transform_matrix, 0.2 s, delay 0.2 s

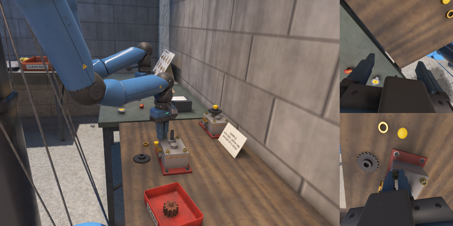R 432 56 88, 1 0 -100, 90 44 0, 12. L 395 347 171, 0 0 -100, -70 -71 0, 94. Base. Camera 257 -781 517, 22 91 -36, 97 -22 4
right matrix: -0.442 0.897 0.006 0.432 0.897 0.442 -0.001 0.056 -0.003 0.005 -1.000 0.088; gripper: 0.012
left matrix: 0.711 -0.703 0.004 0.395 -0.704 -0.711 0.000 0.347 0.003 -0.003 -1.000 0.171; gripper: 0.094
base: 0.000 0.000 0.000

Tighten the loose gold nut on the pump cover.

right matrix: 0.462 0.887 0.001 0.433 0.887 -0.462 -0.002 0.056 -0.001 0.002 -1.000 0.088; gripper: 0.000
left matrix: 0.711 -0.703 0.004 0.395 -0.703 -0.711 0.000 0.347 0.003 -0.003 -1.000 0.171
